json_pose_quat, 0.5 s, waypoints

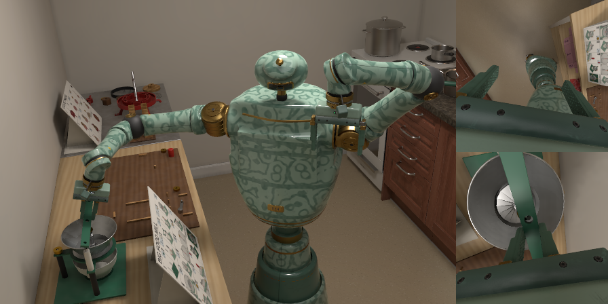R 447 -567 235, 14 -28 -95, 50 -81 31, 25. L 356 233 545, 7 0 -100, 0 -100 0, 110. Base. Camera 1534 408 1168, -82 -34 -47, -35 93 -6
{"right": {"position": [0.447, -0.567, 0.235], "rotation": [0.155, 0.950, 0.269, 0.029], "gripper": 0.025}, "left": {"position": [0.356, 0.233, 0.545], "rotation": [0.001, 0.999, 0.002, 0.034], "gripper": 0.110}, "base": [0.000, 0.000, 0.000]}

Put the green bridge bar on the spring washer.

{"right": {"position": [0.447, -0.567, 0.225], "gripper": 0.000}}
